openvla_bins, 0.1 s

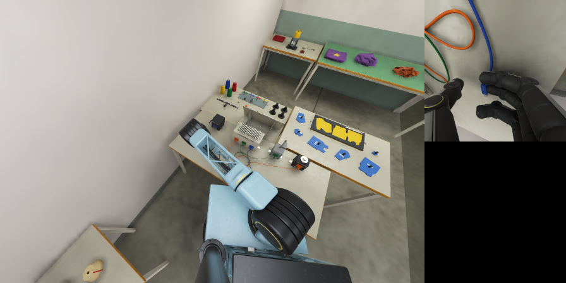R 154 271 1249, -6 11 99, -59 80 -13, 51, tips 0 -80 176, 30 -18 150, 0 -6 165, -30 -22 139. Base. Camera 1212, 0 -53 -85

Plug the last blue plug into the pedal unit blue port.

128 128 128 128 128 128 89 128 128 128 128 128 128 128 128 128 128 128 128 128 128 128
